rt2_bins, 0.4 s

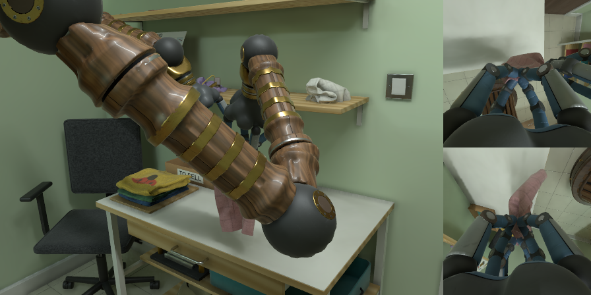R 622 -172 329, 29 34 -89, -75 67 1, 6, tips 0 -14 175, 10 1 173, 1 12 174, -10 -4 174. L 622 -83 333, 29 -34 -89, 59 -67 45, 5, tips 0 13 175, 10 3 173, -2 -12 174, -12 0 175. Base. Camera -189 -724 617, 76 59 -28, 61 -79 -4

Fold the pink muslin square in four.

0 128 128 128 128 128 128 255 128 128 128 128 128 128 128 128 128 128 128 128 128 128 128 128 128 128 255 128 128 128 128 128 128 128 128 128 128 128 128 128 128 128
